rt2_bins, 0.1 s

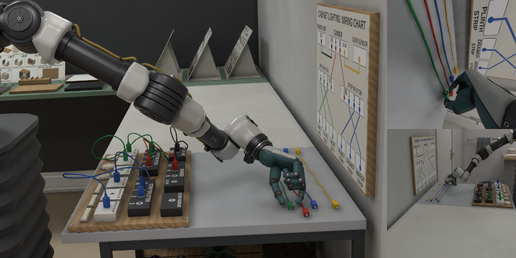R 43 -763 840, -74 2 -67, -2 -100 0, 11, tips 15 28 125, 15 66 126, 6 43 74, -10 40 66, -21 39 60. Base. Camera -1234 -566 1363, 97 2 -25, 1 -100 -6

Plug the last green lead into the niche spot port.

0 128 128 127 128 128 128 225 128 128 128 128 128 128 128 128 128 128 128 128 128 128 128 128 128 128
